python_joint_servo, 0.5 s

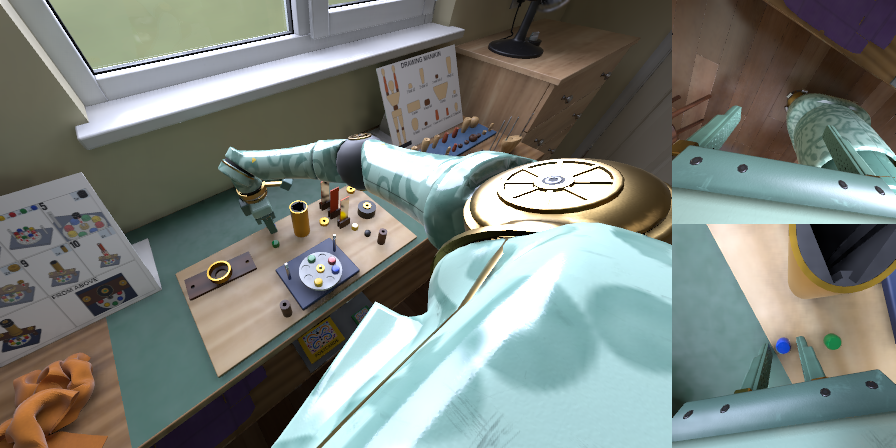R joints 71 33 -77 55 -142 96 112, 575 -337 755, -7 -12 -99, -88 47 0, 34. L joints -19 6 8 122 47 -116 35, 244 297 673, 0 0 -100, 0 -100 0, 110. Torso joints 294. Base. Head -52 49. Camera 131 -62 1326, 40 -52 -76, -79 -61 0
right.servo_j([1.238, 0.579, -1.349, 0.965, -2.476, 1.683, 1.947])
right.gripper.move(0.034)
left.servo_j([-0.336, 0.096, 0.133, 2.136, 0.826, -2.030, 0.618])
left.gripper.move(0.110)
torso.move(0.294)
base.move(0.000, 0.000, 0.000)
head.move(-0.916, 0.862)

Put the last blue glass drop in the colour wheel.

right.servo_j([1.236, 0.576, -1.348, 0.956, -2.475, 1.678, 1.944])
right.gripper.move(0.014)
